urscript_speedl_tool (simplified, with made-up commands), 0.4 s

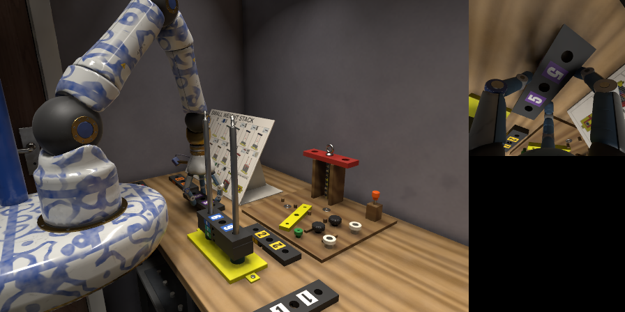R -112 392 885, 0 100 1, 79 -1 62, 73, tips 0 -34 148, 45 29 149, -37 26 147. Base. Camera 431, -1 28 96, 100 3 0

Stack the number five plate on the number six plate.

speedl(in_tool([-0.012, 0.005, -0.024, 0.00, 0.00, 0.00]), a=5)
rq_move(152)
set_thumb([0.000, 0.000, 0.000])
set_index([0.000, 0.000, 0.000])
set_middle([0.000, 0.000, 0.000])
set_base([0.000, 0.000, 0.000])
